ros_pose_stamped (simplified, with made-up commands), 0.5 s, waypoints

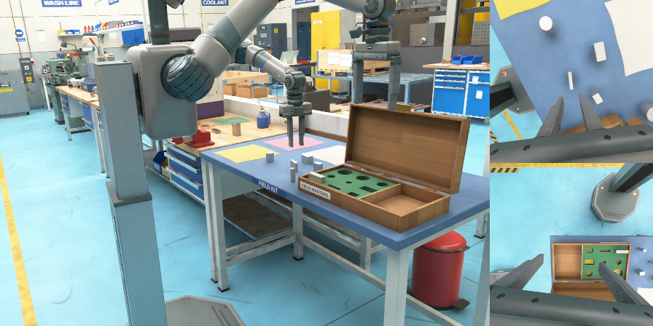R 536 -485 371, 0 0 -100, 0 100 0, 128. L 586 33 132, 0 -1 -100, 99 -10 0, 36. Base. Camera -264 -1387 566, 38 88 -30, 91 -41 -5
right_pose: {position: {x: 0.5357, y: -0.4849, z: 0.3706}, orientation: {x: 0.000, y: -1.000, z: -0.001, w: 0.001}}
right_gripper: {position: 0.1280}
left_pose: {position: {x: 0.5864, y: 0.0326, z: 0.1324}, orientation: {x: 0.742, y: 0.670, z: -0.001, w: 0.003}}
left_gripper: {position: 0.0357}
base: {forward: 0.0000, left: 0.0000, turn_left: 0.000}

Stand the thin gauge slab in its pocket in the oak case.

right_pose: {position: {x: 0.5355, y: -0.4847, z: 0.3709}, orientation: {x: 0.000, y: -1.000, z: 0.000, w: 0.000}}
left_pose: {position: {x: 0.5922, y: 0.0643, z: 0.1037}, orientation: {x: 0.754, y: 0.657, z: -0.001, w: 0.003}}
